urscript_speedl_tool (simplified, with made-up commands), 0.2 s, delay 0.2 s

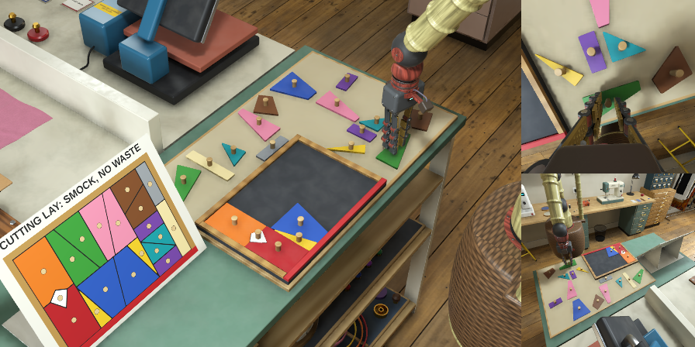R 331 1308 1473, 0 100 0, 82 0 57, 25. Base. Camera 1354, 0 69 72, 100 1 0

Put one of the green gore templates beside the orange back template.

speedl(in_tool([0.001, 0.001, 0.002, 0.00, 0.00, 0.00]), a=5)
rq_move(255)
set_base([0.000, 0.000, 0.00])
